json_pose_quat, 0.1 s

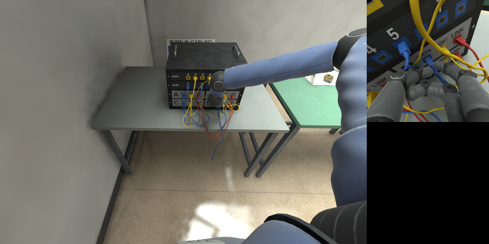R 875 -421 932, 70 -39 -61, -67 -65 -35, 0, tips 0 0 168, 15 22 177, -15 -24 119. Base. Head -14 46. Camera 135 -26 1569, 67 -16 -73, -24 -97 0
{"arm": {"position": [0.875, -0.421, 0.932], "rotation": [0.010, 0.794, -0.417, 0.443], "gripper": 0.000, "thumb": [0.000, 0.000, 0.168], "index": [0.015, 0.022, 0.177], "middle": [-0.015, -0.024, 0.119]}, "base": [0.000, 0.000, 0.000], "head": [-0.239, 0.806]}

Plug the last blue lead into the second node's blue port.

{"arm": {"position": [0.874, -0.422, 0.931], "rotation": [0.011, 0.793, -0.418, 0.443], "thumb": [0.000, 0.017, 0.156], "index": [0.015, 0.001, 0.168], "middle": [-0.015, -0.025, 0.119]}, "head": [-0.238, 0.806]}
